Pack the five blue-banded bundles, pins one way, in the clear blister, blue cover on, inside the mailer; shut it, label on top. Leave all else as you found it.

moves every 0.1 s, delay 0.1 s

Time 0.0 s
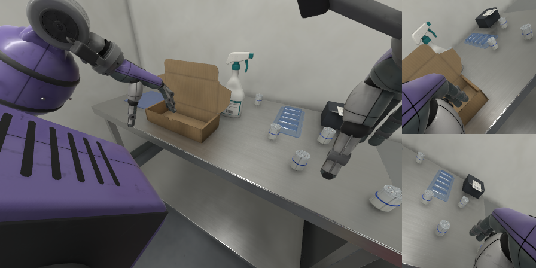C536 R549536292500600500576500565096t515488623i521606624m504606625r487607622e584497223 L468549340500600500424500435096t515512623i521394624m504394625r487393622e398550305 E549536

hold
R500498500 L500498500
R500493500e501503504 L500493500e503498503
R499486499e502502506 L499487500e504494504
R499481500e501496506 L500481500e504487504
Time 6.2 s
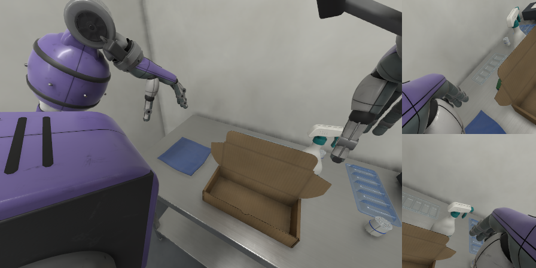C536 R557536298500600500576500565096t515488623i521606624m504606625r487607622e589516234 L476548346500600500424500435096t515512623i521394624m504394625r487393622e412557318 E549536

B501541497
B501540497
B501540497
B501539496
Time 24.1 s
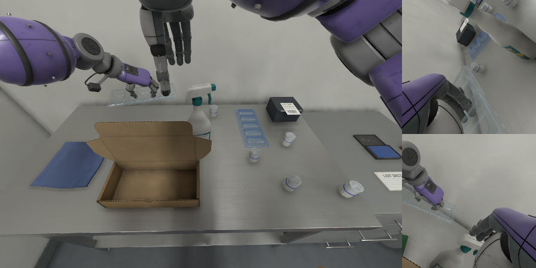C547 R485532320500600500500500600096t515488623i521606624m504606625r487607622e555513302 L445582380489590543403500476048t516492624i524428625m506428626r490457555e405519289 E500547

Lt499488499 B501463544
B501463543
B501465541
B501468538
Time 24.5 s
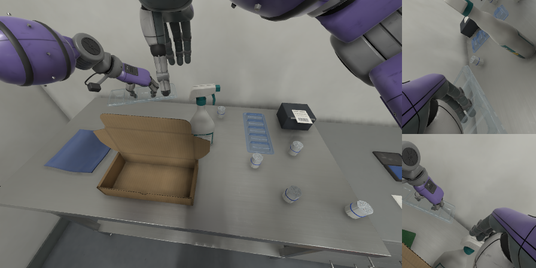C547 R485532320500600500500500600096t515488623i521606624m504606625r487607622e555513302 L445582380489590543403500476048t515492624i523429625m506428626r490457555e405519289 E500547

B501472534
B501474530
B501478526
B500483520
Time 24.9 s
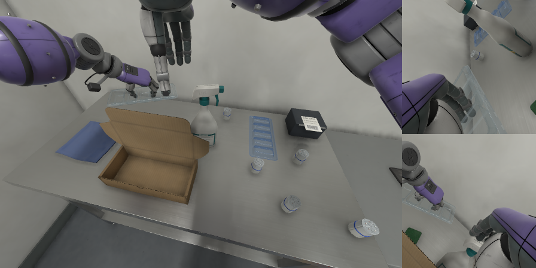C547 R485532320500600500500500600096t515488623i521606624m504606625r487607622e555513302 L445581380489590543403500476048t515492624i523429625m506428626r490457555e405519289 E500547

B500488514
B500493509
hold
hold
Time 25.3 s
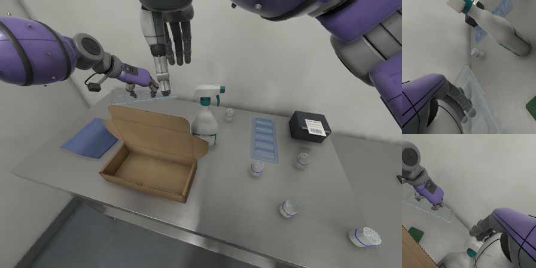C547 R485532320500600500500500600096t515488623i521606624m504606625r487607622e555513302 L445581380489590543403500476048t515492624i523429625m506428626r490457555e405519289 E500547

Lt501487500m500506498
hold
hold
L501498499
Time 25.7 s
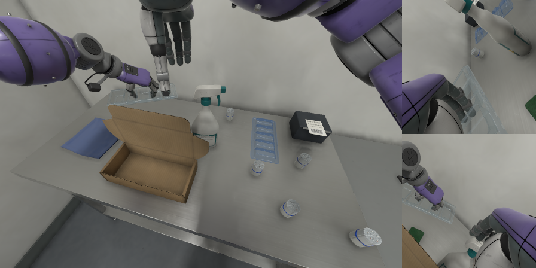C547 R485532320500600500500500600096t515488623i521606624m504606625r487607622e555513302 L445582380489590543403500476048t515492625i523429625m506429625r490457555e405519289 E500547

L502490493498501499500
L504479486496503498500
L506468479493504497500e491489490
L508461475491505496500
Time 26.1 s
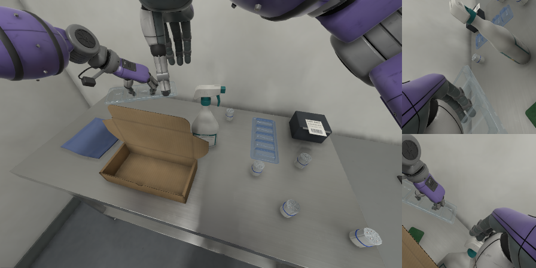C547 R485532320500600500500500600096t515488623i521606624m504606625r487607622e555513302 L447574375493592538402501479048t515492625i523429625m506429625r490457555e403515286 E500547

L508457472491506496500
L509457471491506496500
L509457469491506496500
L508461465491507496500
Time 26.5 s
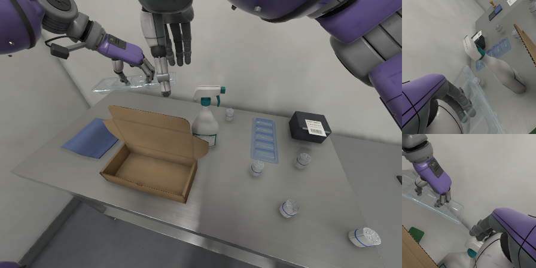C547 R485533320500600500500500600096t515488623i521606624m504606625r487607622e555513302 L451556362501596527401505487048t515492625i523429625m506429625r490457555e400508281 E500547

L506469458494509497500
L503480452497510499500
L501492447501512500500
L498502445504513501500t502487499i499506499
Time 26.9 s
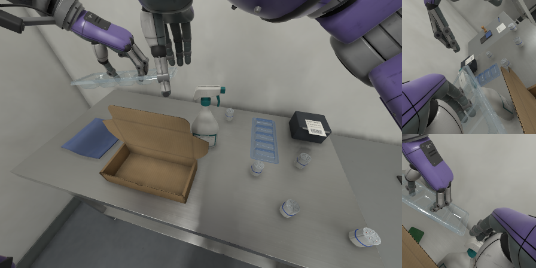C547 R485533320499600500500500600096t515488623i521606624m504606625r487607622e555513302 L453547343506597523400506501048t515492625i523429625m506429625r490457555e392506271 E500547

L497508445506513502500
L496511445506512502500
L497516446506512501500
L497522451507512501500
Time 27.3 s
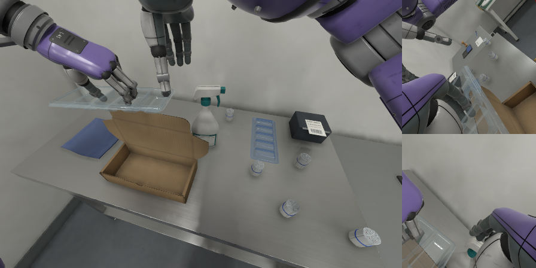C547 R485533320499600500500500600096t515488623i521606624m504606625r487607622e555513302 L452551320509595531402503519048t516492624i523428625m506429625r490457555e381512255 E500547

L499534463506510501500
L501545479505507501500
L503552495503503500500
L504553506502501499500t499488499
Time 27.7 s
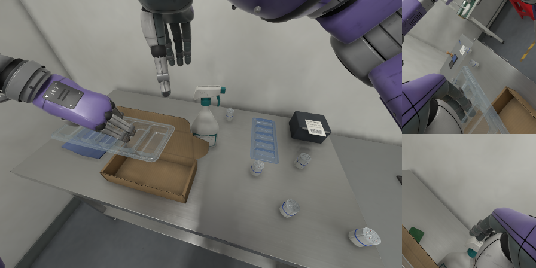C547 R485533320500600500500500600096t515488623i521606624m504606625r487607622e555513302 L452569310511592538404500529048t516492624i523428625m506429625r490457555e376521247 E500547

L504552510502500499500
L504552511502499500500
L504551511502499500500
L503544510502499499500
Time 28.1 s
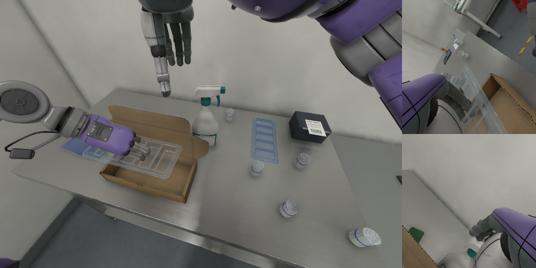C547 R485533320500600500500500600096t515488623i521606624m504606625r487607622e555513302 L454590315511591540404500528048t515492624i523429625m506429625r490457555e378524254 E500547

L502536508502499499500
L502525506
L501514503
L500504501501500500500
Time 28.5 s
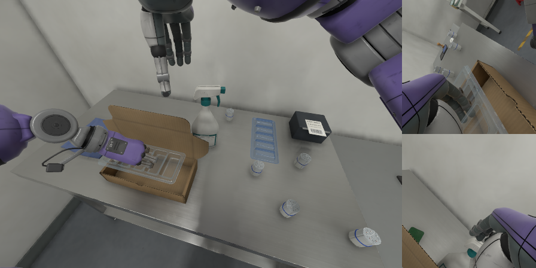C547 R485533320500600500500500600096t515488623i521606624m504606625r487607622e555513302 L455602317512590541404500527048t515492624i523429625m506429625r490457555e380526259 E500547

hold
hold
L506508498
L511518496
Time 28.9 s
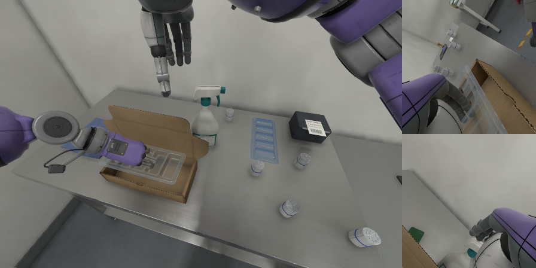C547 R485533320500600500500500600096t515488623i521606624m504606625r487607622e555513302 L455603317512590542404500527048t515492624i523429625m506429625r490457555e380526260 E500547

L508525497
L503528499
L500527499
L500525500
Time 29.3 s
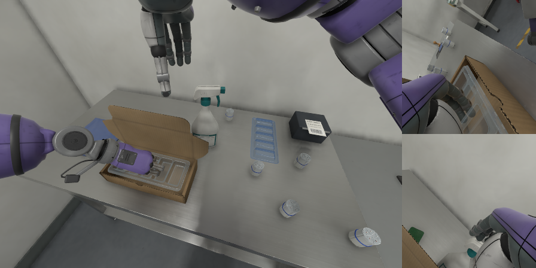C547 R485533320500600500500500600096t515488623i521606624m504606625r487607622e555513302 L458614316512590542404500528048t515492624i523429625m506429625r490457555e383530265 E500547

L500518500e504504508
L500512500
L500505500
hold
